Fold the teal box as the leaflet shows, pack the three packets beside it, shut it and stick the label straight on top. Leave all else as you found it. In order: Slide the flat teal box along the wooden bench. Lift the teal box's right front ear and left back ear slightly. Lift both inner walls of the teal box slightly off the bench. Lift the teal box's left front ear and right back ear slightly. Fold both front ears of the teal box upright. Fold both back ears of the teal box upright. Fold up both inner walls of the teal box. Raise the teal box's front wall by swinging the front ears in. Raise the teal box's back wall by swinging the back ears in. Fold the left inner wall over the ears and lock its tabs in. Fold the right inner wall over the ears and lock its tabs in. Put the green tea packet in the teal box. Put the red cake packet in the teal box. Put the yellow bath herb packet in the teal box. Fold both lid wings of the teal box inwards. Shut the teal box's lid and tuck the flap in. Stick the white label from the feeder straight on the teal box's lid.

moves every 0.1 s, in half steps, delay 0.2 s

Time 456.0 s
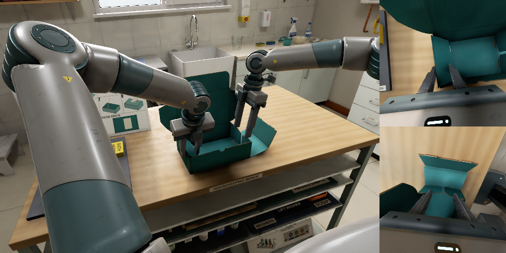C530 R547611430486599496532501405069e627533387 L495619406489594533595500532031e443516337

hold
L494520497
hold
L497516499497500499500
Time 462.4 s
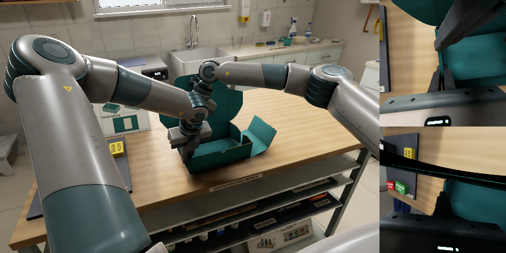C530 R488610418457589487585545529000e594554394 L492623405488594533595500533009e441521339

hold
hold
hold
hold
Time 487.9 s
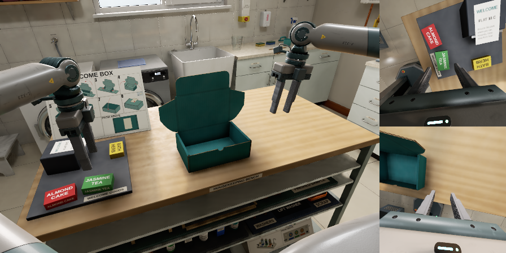C530 R580592430486599495594515531050e655534378 L421599381500600500484500599075e400532298

L501534497
L500568496500500500497
L500600496
L500606496e487542510
L500594496
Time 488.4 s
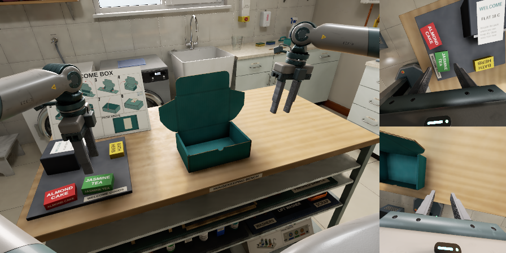C530 R580592430486599495594515531050e655534378 L421607381500600500484500599072e398536298

L501574497
L501558497
L502550499
L501534497
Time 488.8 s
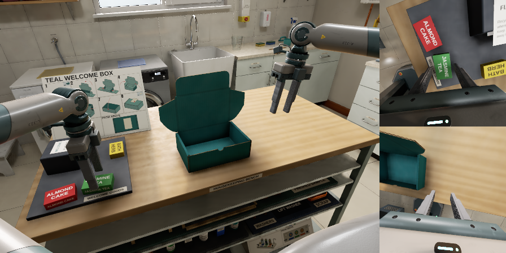C530 R580592430486599495594515531050e655534378 L421620380500600499484501599072e397541299

L502518499500500500497
hold
L502500499500500500497
hold
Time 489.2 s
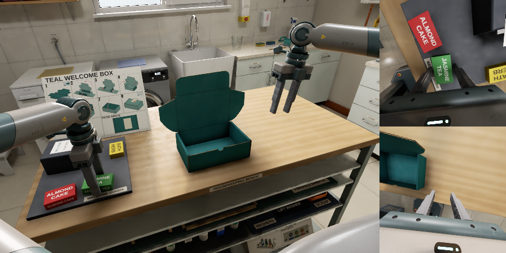C530 R580592430486599495594515531050e655534378 L421625380500600499484501599069e396543300

L501500497500500500497
L501498497
L501498497500500500497
hold
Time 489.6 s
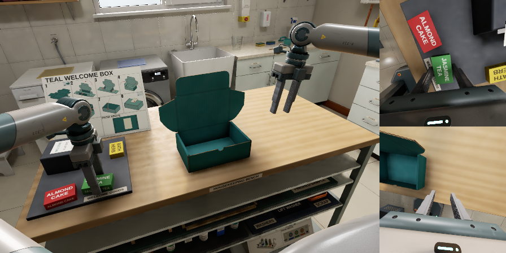C530 R580592430486599495594515531050e655534378 L421625380500600499484501599063e396543300

L501498497502500499497
hold
L501498497501500502497
hold
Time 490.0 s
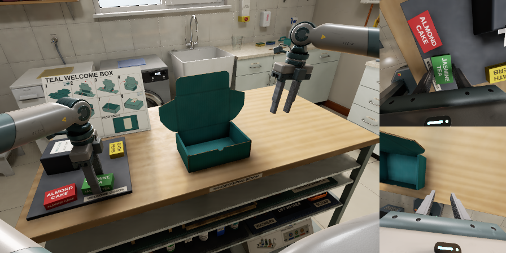C530 R580592430486599495594515531050e655534378 L421625380501600500484500599057e396543300

L502498499500500500497
L502498499500500500500
hold
hold
hold
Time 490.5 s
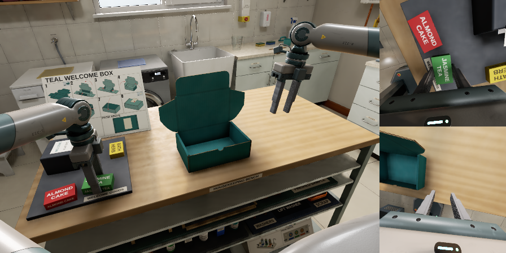C530 R580592430486599495594515531050e655534378 L421625380500600500484500599054e396543300

hold
L503496498
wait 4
L502442499e509474500
L504386500500502500500e516452496
L517342506500510500500e526434501
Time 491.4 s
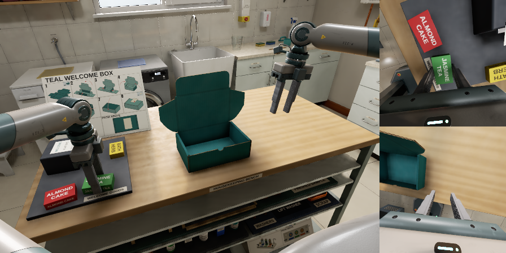C530 R580592430486599495594515531050e655534378 L421624380500600500484500599054e396542300

L542338513500522500500e536432519
L583376529500538500500e548440549
L623424548500550500500e560452579
L652466559500560500500e570466601
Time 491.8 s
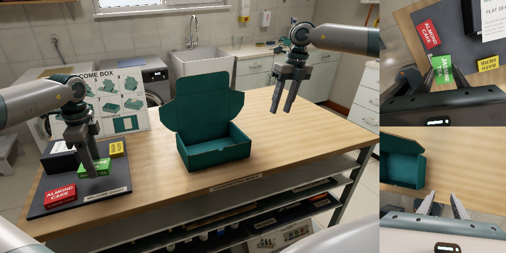C530 R580591430486599495594515531050e655534378 L424603382500600500490500599054e401532301

L667490565500564500500e579476612
L672500566500564500500e585484615
L672502566500564500500e593492617
L672502566500564500500e601496615
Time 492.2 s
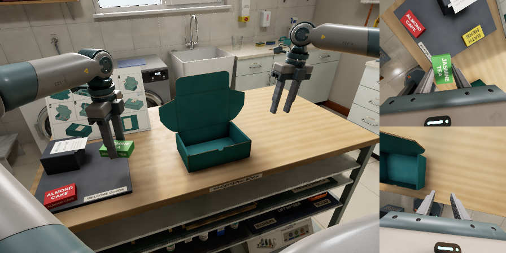C530 R580592430486599495594515531050e655534378 L450597392500600500525500597054e412527316

L672502566502564499500e609502613
L672504566502566499500e616506609
L672504566501566497500e623512605
L672504566501566497500e633516602
